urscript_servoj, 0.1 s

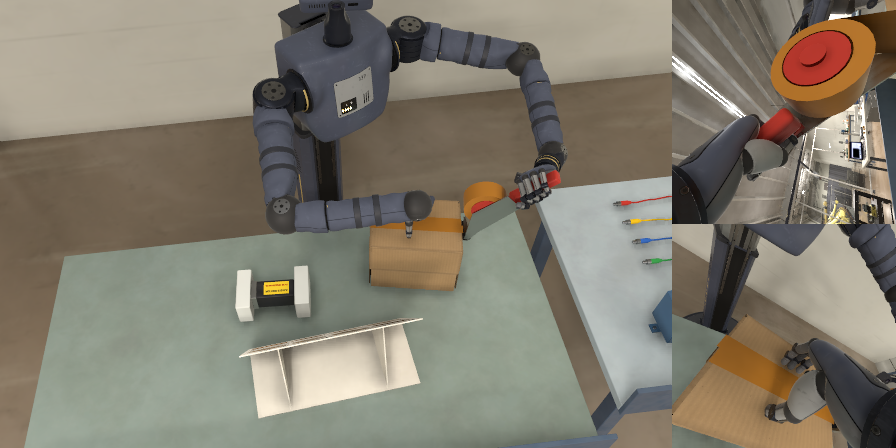R joints 76 31 -77 91 114 -86 -77, 452 -59 983, 0 1 -100, -71 71 1, 65, tips 15 6 125, 21 85 125, 4 85 125, -13 86 122, -26 81 111. L joints 82 47 -99 78 39 43 -4, 687 127 1120, 82 -55 -17, 35 71 -61, 0, tips 43 -72 99, 19 -35 76, 5 -33 74, -9 -29 70, -20 -31 78. Torso joints 720. Base. Camera 1199 -763 2273, -52 33 -79, 57 82 -4
servoj([1.3246, 0.5365, -1.3511, 1.5813, 1.9936, -1.5034, -1.3415]) # right
rq_move(83) # right
set_thumb([0.015, 0.006, 0.125]) # right
set_index([0.021, 0.085, 0.125]) # right
set_middle([0.004, 0.085, 0.125]) # right
set_ring([-0.013, 0.086, 0.122]) # right
set_little([-0.026, 0.081, 0.111]) # right
servoj([1.4357, 0.8197, -1.7294, 1.3554, 0.6759, 0.7458, -0.0745]) # left
rq_move(255) # left
set_thumb([0.043, -0.072, 0.099]) # left
set_index([0.019, -0.035, 0.076]) # left
set_middle([0.005, -0.033, 0.074]) # left
set_ring([-0.009, -0.029, 0.070]) # left
set_little([-0.020, -0.031, 0.078]) # left
set_torso([0.720])
set_base([0.000, 0.000, 0.0000])

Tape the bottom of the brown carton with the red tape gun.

servoj([1.3059, 0.5376, -1.3540, 1.5682, 1.9977, -1.4990, -1.3619]) # right
rq_move(122) # right
set_thumb([0.015, 0.013, 0.125]) # right
set_middle([0.004, 0.086, 0.125]) # right
set_little([-0.027, 0.088, 0.109]) # right
servoj([1.4240, 0.8194, -1.7165, 1.3731, 0.7066, 0.7269, -0.0652]) # left
set_thumb([0.041, -0.088, 0.084]) # left
set_index([0.020, -0.034, 0.074]) # left
set_middle([0.005, -0.034, 0.071]) # left
set_ring([-0.009, -0.029, 0.068]) # left
set_little([-0.019, -0.031, 0.073]) # left
